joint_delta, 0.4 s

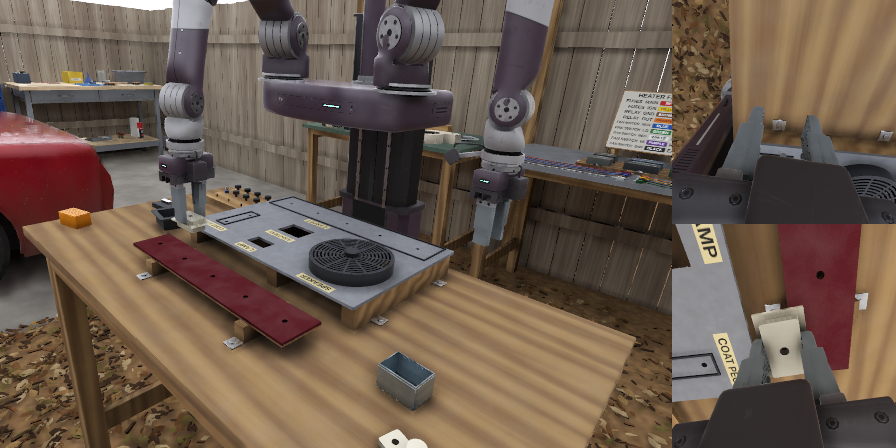R joints -19 43 36 86 -2 15 -73, 414 -67 108, 0 -1 -100, 100 7 0, 33. L joints 80 17 59 103 21 0 -15, 104 432 133, 0 0 -100, 100 -6 0, 38. Torso joints 899. Base. Camera 834 717 413, -70 -63 -35, -68 73 5

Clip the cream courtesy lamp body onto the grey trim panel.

R359503493490521514639490 L500497502500500500500500 B500500500
